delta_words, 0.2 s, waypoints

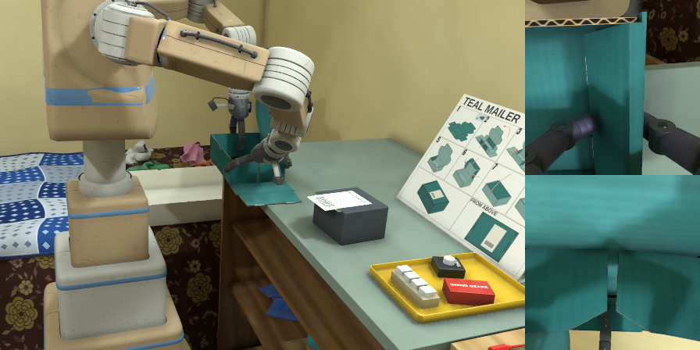R 12 474 1370, -26 61 74, -94 0 -33, 126, tips 0 -83 140, 0 80 142. L -48 481 1562, 0 100 1, -31 -1 95, 25, tips 0 23 144, 0 -18 144. Base. Camera 1336, 2 34 94, 100 -5 0

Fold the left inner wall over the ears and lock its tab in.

R down 1 away 2 tipaway 0t500507503i500484506 L left 1 down 3 away 1 tipaway 0 close 18t500487497i500508498
